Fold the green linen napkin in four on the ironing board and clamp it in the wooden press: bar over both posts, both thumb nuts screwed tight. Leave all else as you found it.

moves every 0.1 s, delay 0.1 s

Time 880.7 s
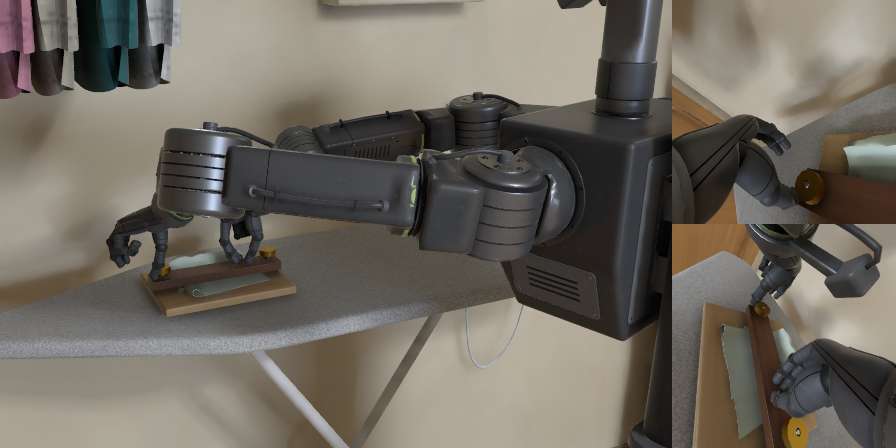C519 R459620560499600500405500531006t512530603i520548604m505548604r492536549l482535544e554569574 L420618547481598506594520472042t504489603i520435605m505434605r492466555l482468550e462559466

L508500515500494500500t509494501
L513501513t510500501
L515501509t510506502
L516502502t509511502
L514502497t505514503
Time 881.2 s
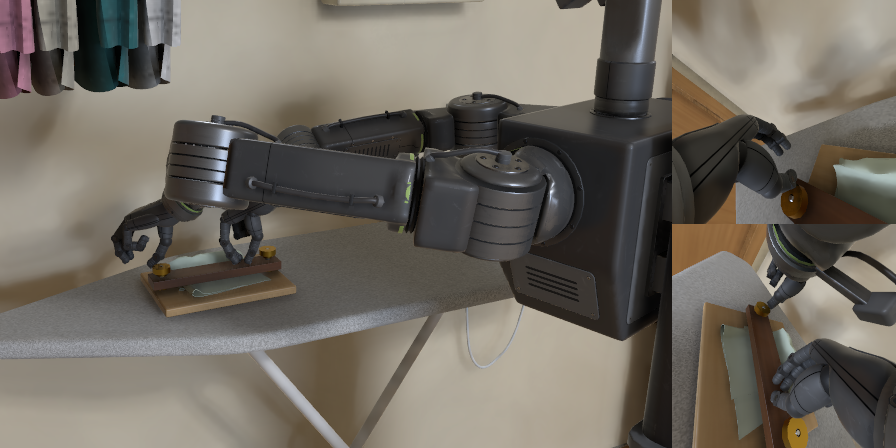C519 R459620560500600500405500531006t512530603i520548604m505548604r492536549l482535544e554569574 L423617551481598505596520479027t512474602i520435605m505434605r492466555l482468550e462558471

L509502491t502516502
L504502487t497515501
L498501486t496511500
L493501486t495507500
L488501489t494503500
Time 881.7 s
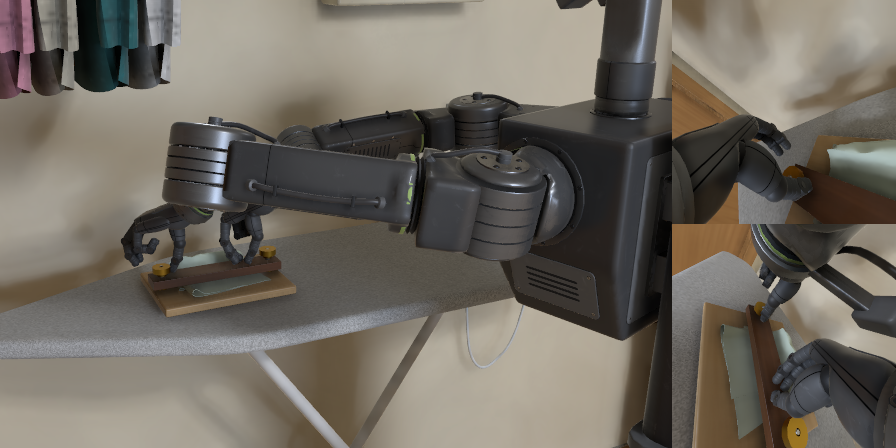C519 R459620560499600500405499531006t512530603i520548604m505548604r492536549l482535544e554569574 L426617548481598505596520479044t520491605i520435605m505434605r492466555l482468550e462558467

L485501493t493498500
L485501500t492494500
L487502505t493489500
R500512501 L491501511t496487500
L496501515t501485500
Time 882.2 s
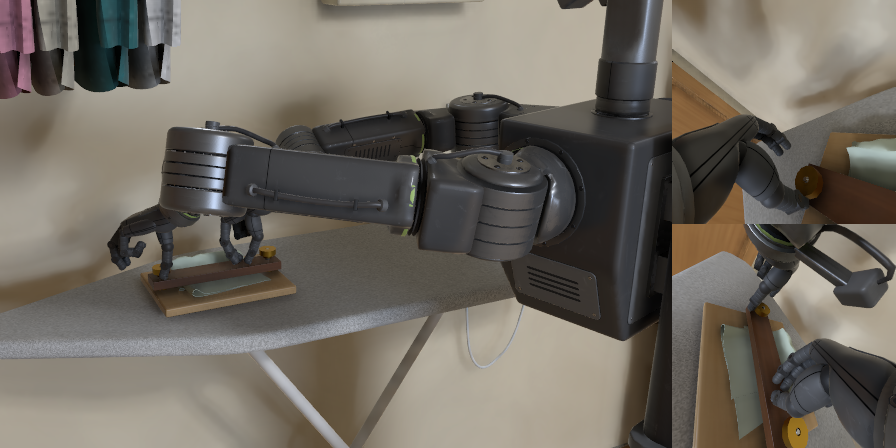C519 R460620560499600500405499531006t512530603i520548604m505548604r492536549l482535544e554569574 L422618545481598505596519479051t509498604i520435605m505434605r492466555l482468550e462559465

L501500517t505486501
L506501517t510488501
L511501516t512491501e502498514
R501511502 L515501511t513498501e502495509
L516502504t512506502e501495503
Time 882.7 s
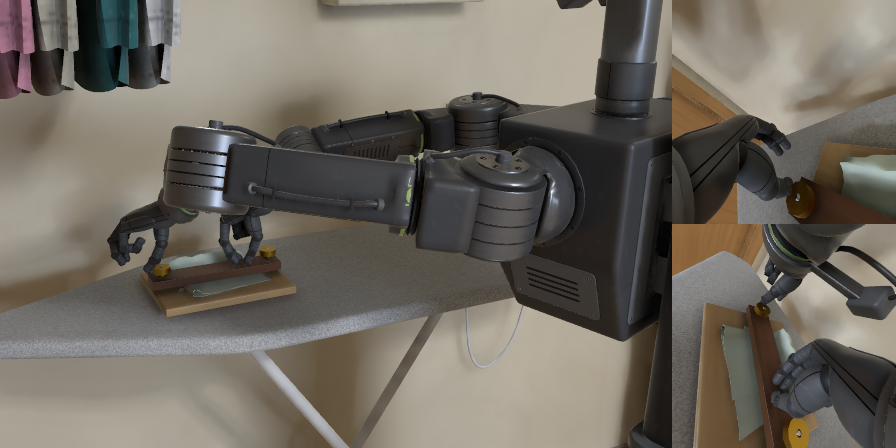C519 R459620560500600500405500531005t511529603i519547604m505547604r492536549l482535544e554569574 L422617549481598505596520479028t505475602i520435605m505434605r492466555l482468550e462559470

L514502497t510512502e500497496
L509502491t507515502e499499491
L504502487t502517502e498501488
L498502486t498515501
L493502486t494512501
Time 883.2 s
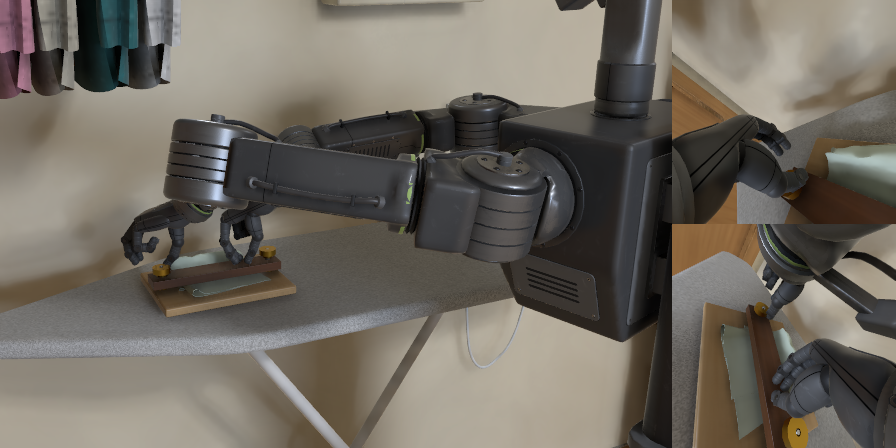C519 R459620560499600500405500531005t512530603i520548604m505547604r492536549l482535544e554569574 L426617549481598505596520479035t523482604i520435605m505434605r492466555l482468550e462558469

L489502489t492508500
L486502493t490502500
L485502499t490496500
L486502505t492491501
L489502511t494487500
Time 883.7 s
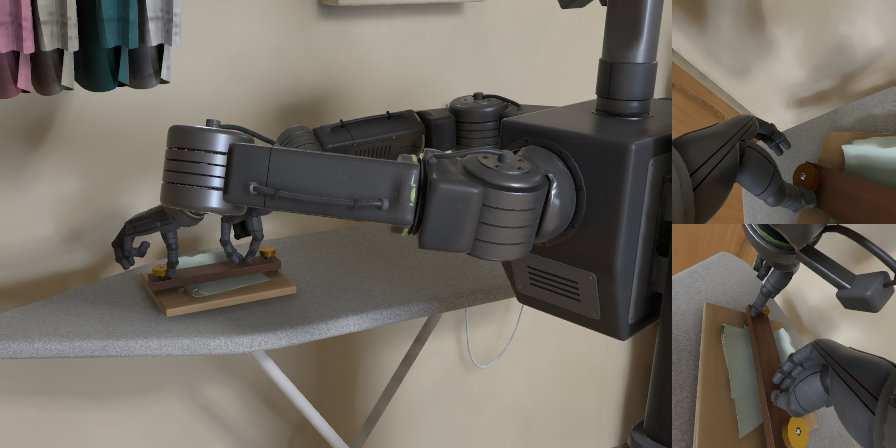C519 R460620560499600500405499531005t512531603i520548604m505547604r492536549l482535544e554569574 L423617545481598505596519479054t516501604i520435605m505434605r492466555l482468550e462558465

R500512501 L493502514t499485500
L497501513t504484500
Lt509484501
Lt511490501
L501501504500500500500t512495501
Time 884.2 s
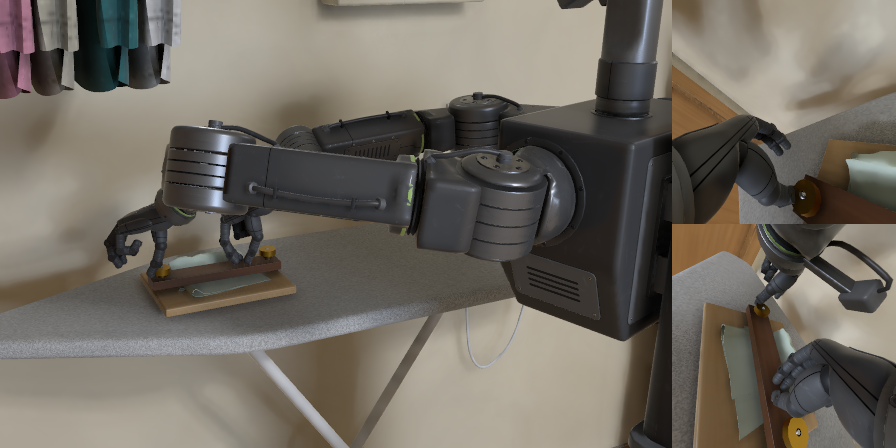C519 R459620560499600500405499531005t511530603i520548604m505547604r492536549l482535544e554569574 L420618548481598505596520479038t504485603i520435605m505434605r492466555l482468550e462559468

R501511502 Lt510500501
Lt508503501
Lt506506501
Lt504508501
Lt502509500
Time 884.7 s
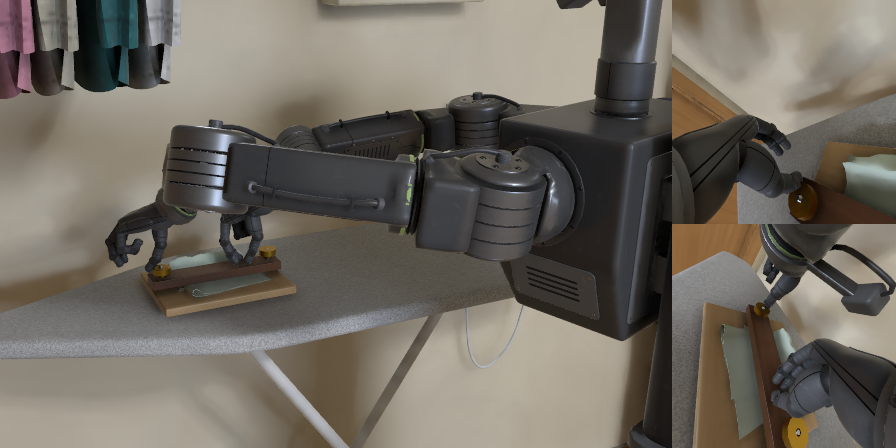C519 R459620560499600500405500531005t512530603i520548604m505547604r492536549l482535544e554569574 L420618548481598505596520479032t515478604i520435605m505434605r492466555l482468550e462559469

Lt501510500
Lt499512500
L503501503t499513501
L506501507t498514501
L510501509t497516501
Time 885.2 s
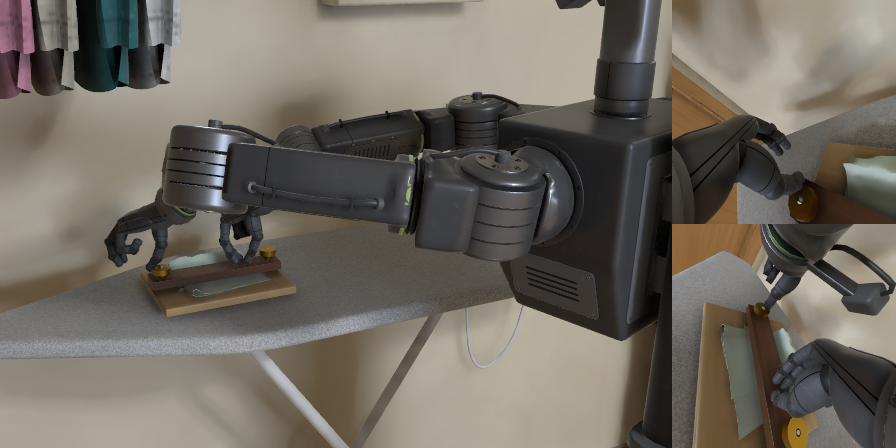C519 R459620560499600500405500531005t512530603i520548604m505547604r492536549l482535544e554569575 L420618549481598505596520479033t516480603i520435605m505434605r492466555l482468550e462559469

L513501509t496517501
L515502505t495517500
L514502499t494516500
L511502493t493511499e499497495
L507501490t495504499e499496491
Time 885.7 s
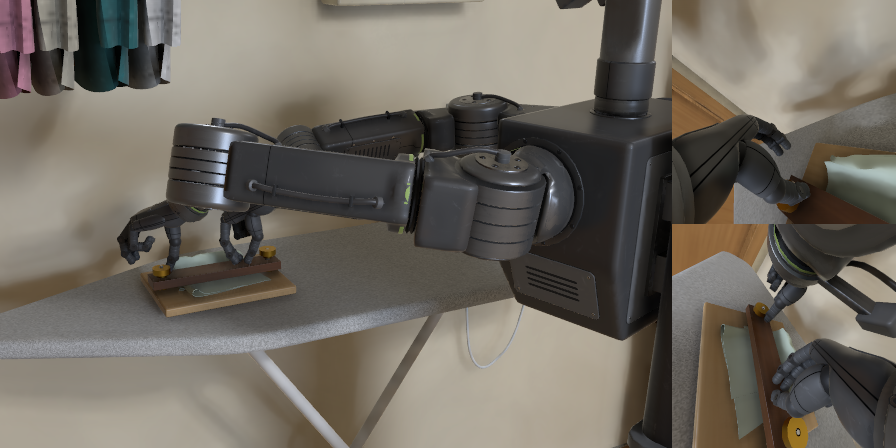C519 R459620560499600500405499531005t512530603i520548604m505547604r492536549l482535544e554569575 L425618551481598505596520479047t515494605i520435605m505434605r492466555l482468550e462559471

L503501489t498496500
L498501487t500493500
L493501488t501491501
L489501490t501492500
L487501494t501491500
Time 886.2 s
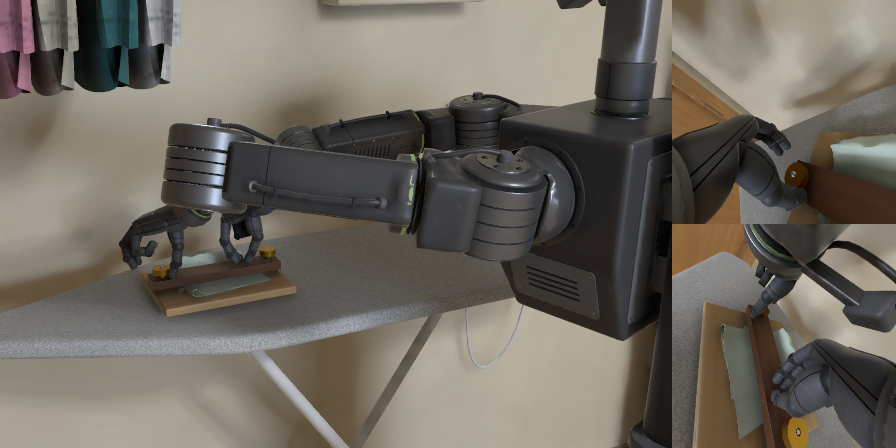C519 R459620560499600500405499531005t512530603i520548604m505547604r492536549l482535544e554569575 L426618546481598505596520479047t511494604i520435605m505434605r492466555l482468550e462558466

L485501499t500489500
L487501505t501488500
L490501510t503488500
L495500514t505489500
L499500517t508492500
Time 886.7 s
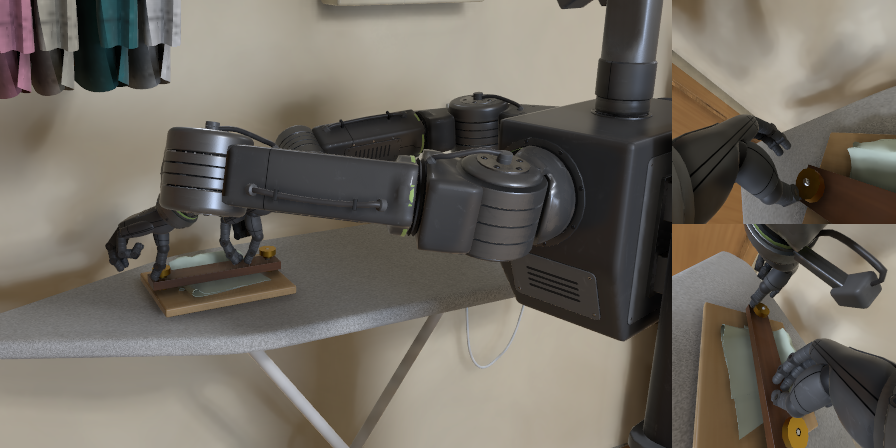C519 R459620560499600500405499531005t512530603i520548604m505547604r492536549l482535544e554569575 L421618545481598505596519479040t507486604i520435605m505434605r492466555l482468550e462559467

L505500517t509495500
L510501516t509501500
L511501514t508506501
L510501516t505510501e503499515
L511501512499500497500t503511501e503496512
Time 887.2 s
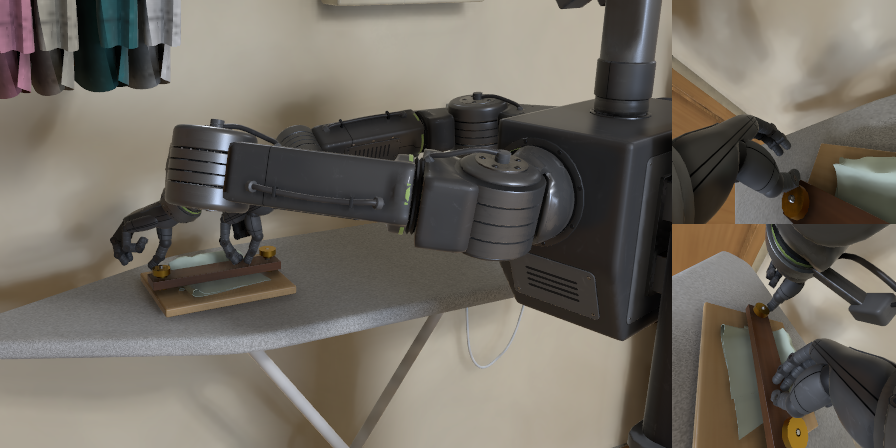C519 R459620560499600500405499531005t512530603i520548604m505547604r492536549l482535544e554569575 L422618551481598505596520479029t515476603i520435605m505434605r492466555l482468550e462559471

L516501503498500492500t498507501
L518502491497500487500t496504500
L515504480497500484500t495502500
L509503478497500486500
hold
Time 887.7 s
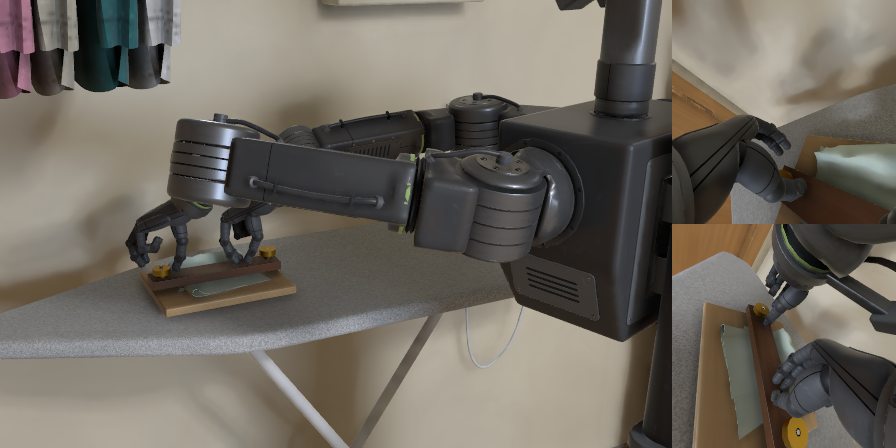C519 R459620560499600500405499531005t512530603i520548604m505547604r492536549l482535544e554569575 L429619549494600502597506478040t514487604i520435605m505434605r492466555l482468550e462558469

L502501493
hold
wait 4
L499501501
L498502502
hold
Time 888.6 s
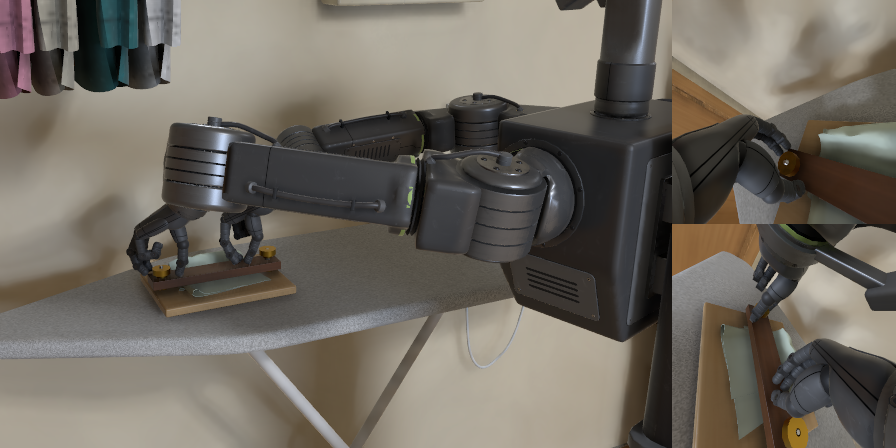C519 R459620560499600500405499531005t512530603i520548604m505547604r492536549l482535544e554569575 L430619546500600500598500478040t513487604i520435605m505434605r492466555l482468550e462558467

hold
hold
Lt500499500
L500499501t500495500i500505500m500505500
L500498500499500499500
L500499500i500505500m500505500
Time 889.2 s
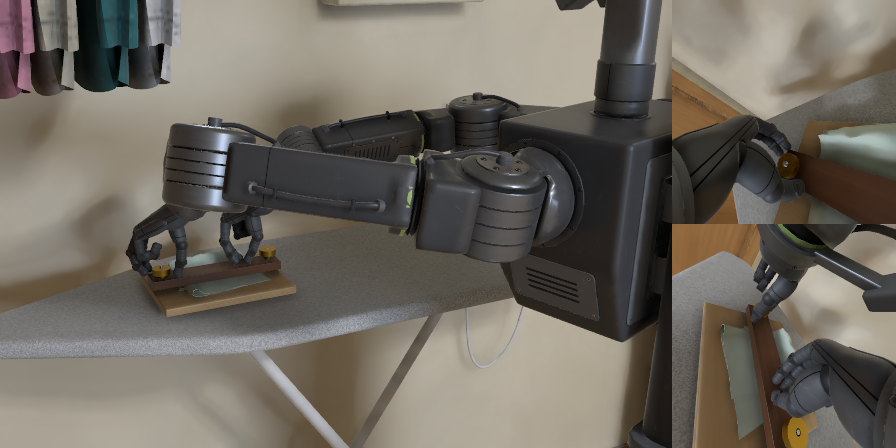C519 R459620560499600500405499531005t512530603i520548604m505547604r492536549l482535544e554569575 L430619547500600500598500478036t513485604i520437605m505436605r492466555l482468550e462558468

Lt500496500i500505500m500505500
Li500505500m500505500
L500501501t500496500i500505500m500505500
Lt500496500i500505500m500505500
Lt500496500i500505500m500505500
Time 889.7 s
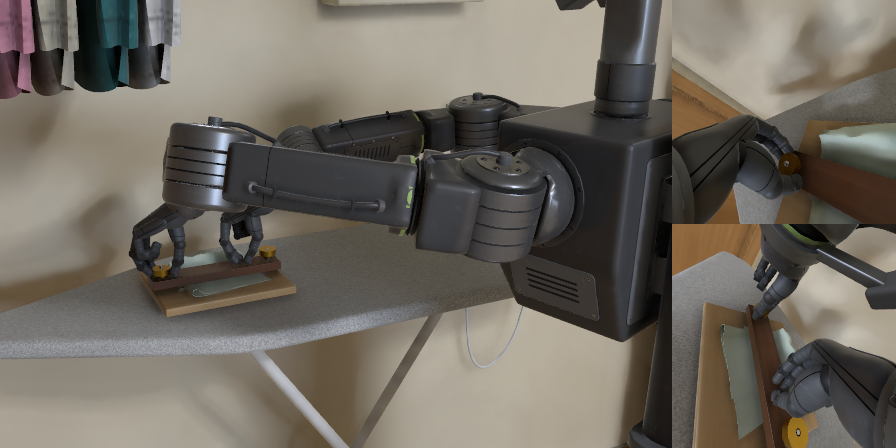C519 R459620560499600500405499531005t512530603i520548604m505547604r492536549l482535544e554569575 L430619547501600500598499478023t513480604i520444605m505444605r492466555l482468550e462558468

Lt500499500i500501500m500501500
Lt501491498i499504499m500504498r500500499l500499499
Lt501482495i498508497m500508496r500500497l501500498
L500501501500502500500t502477492i498512496m499512495
L500501501500510500500l501500498
L500500500500519500500t502477492i498512496m499513495r500500498l500500498
L500500500500526500500t501478492r500500498l500500498e498500483
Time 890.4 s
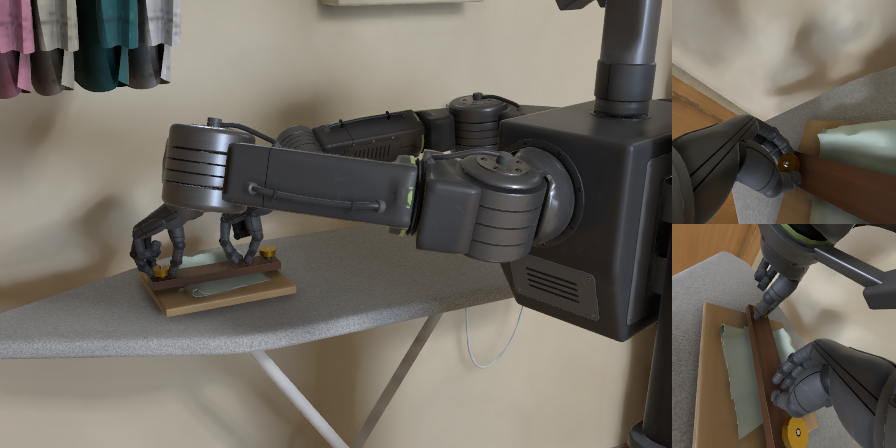C519 R459620560499600500405499531005t512530603i520548604m505547604r492536549l482535544e554569575 L430619547501600500595499470019t514477604i520446605m504445605r492466552l483467547e462558466

L500500500500529500500r500500498l500500498
L500500500501530500500r500500498l500500498
L500500500501531500500
L499500500501531500500t500478492r500500498l500499498
L499500500500531500500
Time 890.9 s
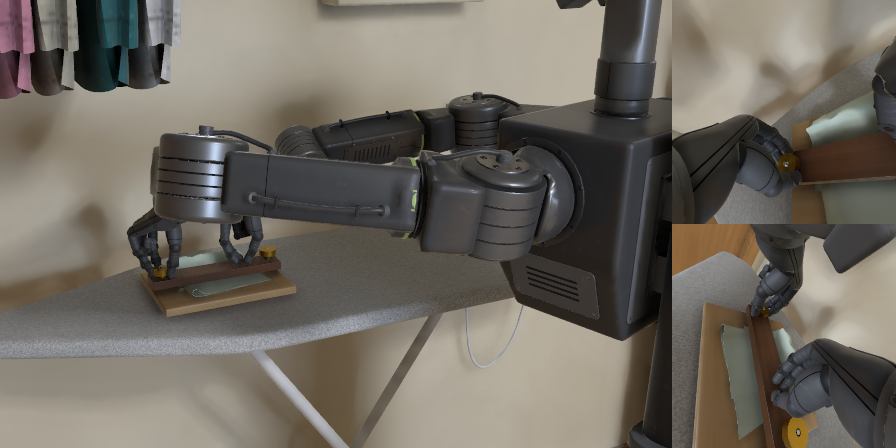C519 R459620560499600500405499531005t512530603i520548604m505547604r492536549l482535544e554569575 L430619547500600500574499433019t514477604i519446605m504445605r492466549l482467545e461559459

L499500501500531500500
L499500501500531500500t499478492r499499499l500499499e500503494
L499500501501531500500
L499500501501531500500
L499500501501531500500
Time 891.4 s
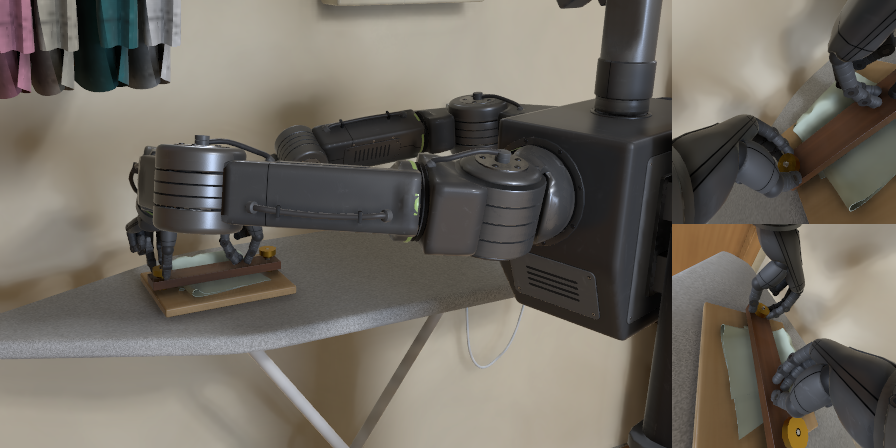C519 R459620560499600500405499531005t512531603i520548604m505547604r492536549l482535544e554569575 L430619547500600499543499410019t514477604i519446605m504446605r491465548l482466543e461560456

L499500501501529500500i499512496m501511495r500499499l500499500
L499500501501522500500
hold
hold
Lt498477492
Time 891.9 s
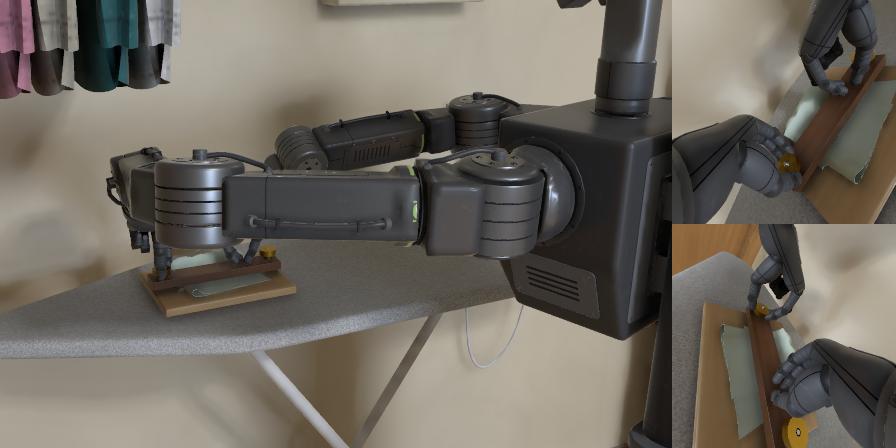C519 R459620560499600500405499531005t512531603i520548604m505547604r492536549l482535544e554569575 L430619546500600500513500401019t514478604i520447605m506446605r491464547l482465543e461564457

hold
hold
L500500501500508500500
L500500501500516500500
L499500501500522500500
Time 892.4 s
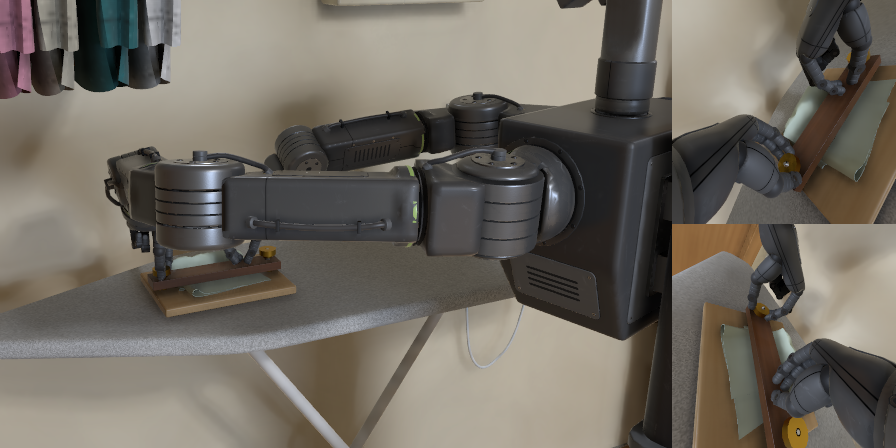C519 R459620560499600500405499531005t512531603i520548604m505547604r492536549l482535544e554569575 L430619547500600500508500400019t513478604i520447605m506446605r491464547l482465543e461565457

L499500501500524500500
L499500501500525499500
L500500501500524499500
L500500501500517500500
L500500501500510500500
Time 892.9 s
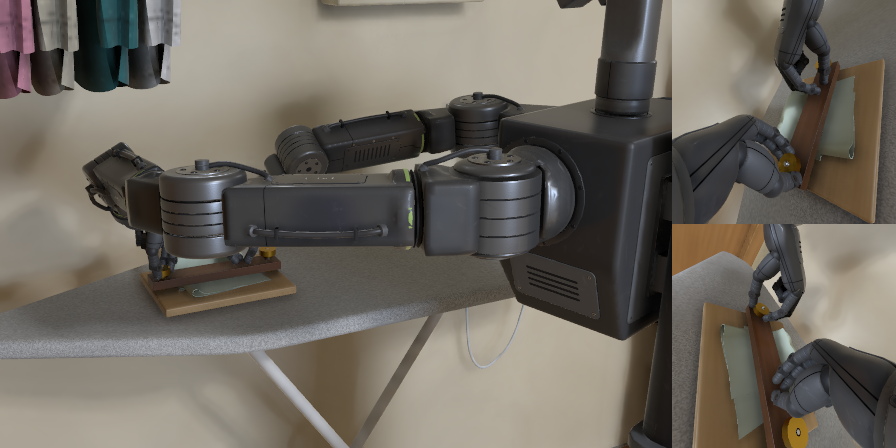C519 R459620560499600500405499531005t512531603i520548604m505547604r492536549l482535544e554569575 L430619546500600500474500403019t514478604i520447605m506446605r491464547l482465543e461569464

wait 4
Lt498488497i499505499m500506498
Lt501500500i500501500m500501500
Lt500501500i500499500m500499500
Lt500501500i500499500m500498500
Lt499501500i500498500m500498500
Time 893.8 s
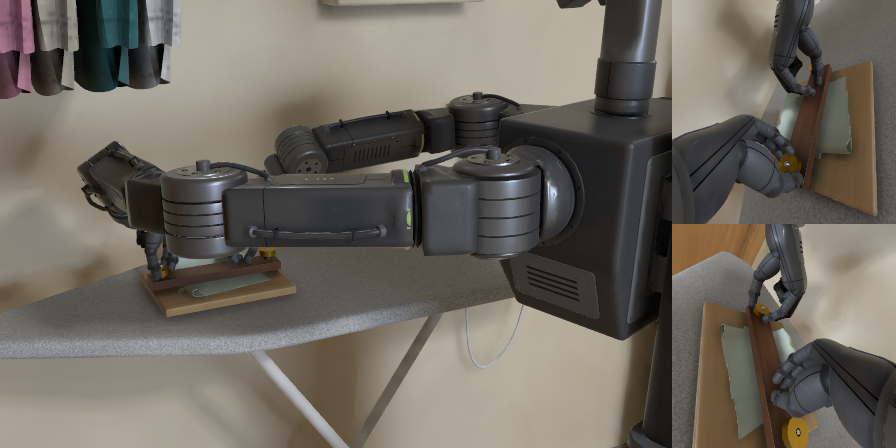C519 R459620560499600500405499531005t512531603i520548604m505547604r492536549l482535544e554569575 L430619547500600500471500404022t515480605i521446606m506445605r491464547l482465543e461569465

Lt499502500i500497500m500497500
Lt498506500i500493500m500493500r500500502l500502502
Lr500501503l500501502
Lt499503500r500501506l501502505
Li499498500r500501505l501501502
Lr500500503l500500501
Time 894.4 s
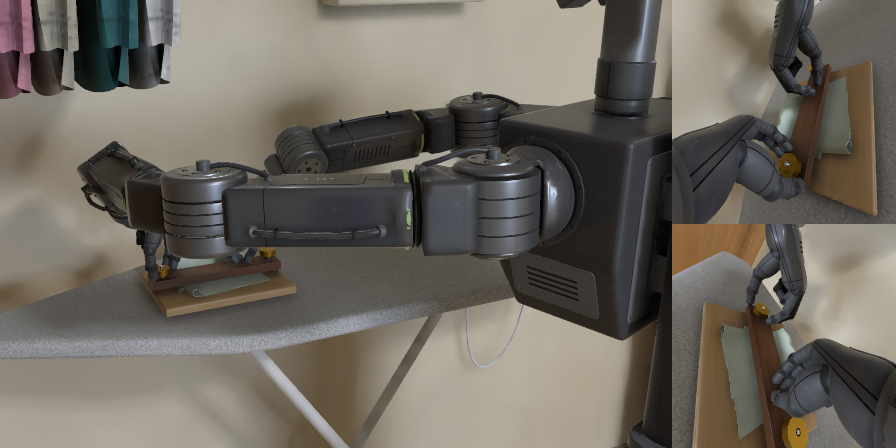C519 R459620560499600500405499531005t512531603i520548604m505547604r492536549l482535544e554569575 L430619547500600500470500405036t513486605i521438606m506437605r491465551l482467546e461569465

Lr500500502l500500501
L499501501500490500500r500500502e499494493
L499501500499471500500
L500501500499454500500l500500501
L501500500500444500500r500501501l500500501
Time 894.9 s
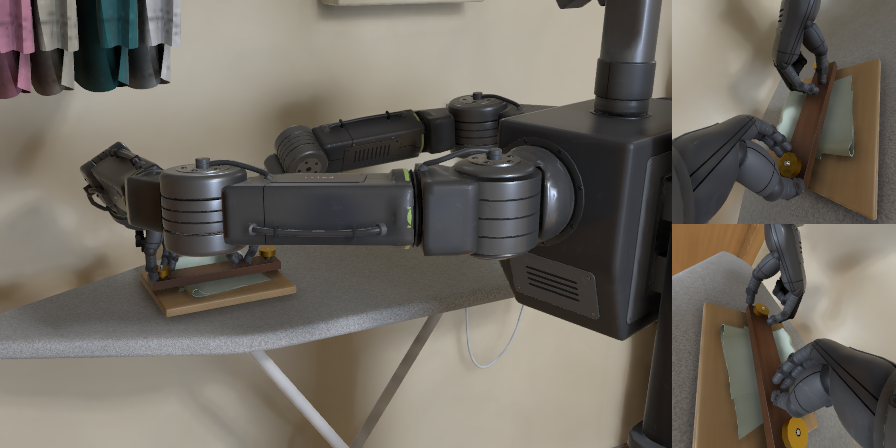C519 R459620560499600500405499531005t512531603i520548604m505547604r492536549l482535544e554569575 L429620546500600499488499401036t513485605i520437606m506437605r492466555l482467548e461566460

L502500501501441500500l500500501e501474485
L502500502502440500500l501500501
L501500502502439501500
L500499503502438501500
L499499502501448502500l500500501e502490522
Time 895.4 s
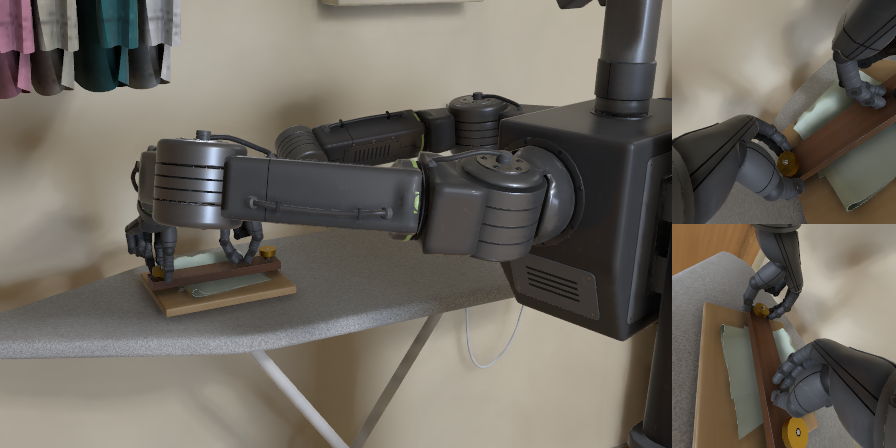C519 R459620560499600500405499531005t512531603i520548604m505547604r492536549l482535544e554569575 L430620546501600498558498419036t513485605i520437606m506435606r492467556l482467549e461559457

L498499502501466502500m499504499
hold
Lm499505499
L500500500m500501500
hold
